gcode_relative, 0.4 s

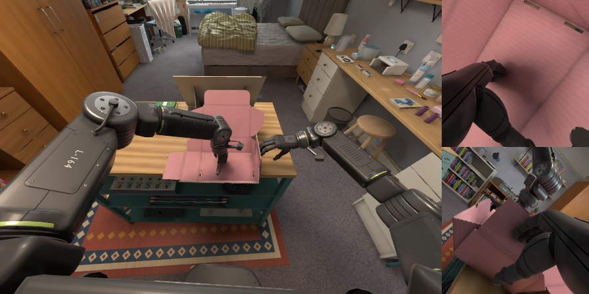R 524 -168 903, -1 47 -88, -2 88 47, 56, tips 13 5 107, 18 73 106, 4 74 105, -11 79 102, -24 80 90. L 488 20 843, -58 11 -81, -80 15 59, 81, tips 13 31 89, 17 -110 89, 4 -111 90, -11 -111 88, -26 -105 70. Base. Camera 128 2 1401, 65 3 -76, 5 -100 0

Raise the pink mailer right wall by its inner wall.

T1 G91 G1 X-0.3 Y7.4 Z-7.8 A0.0 B0.0 C0.0 S63.4
T1 M100 (thumb) -1.4 -22.1 -1.5
T1 M100 (index) 0.0 15.8 0.0
T1 M100 (middle) 0.1 7.4 1.3
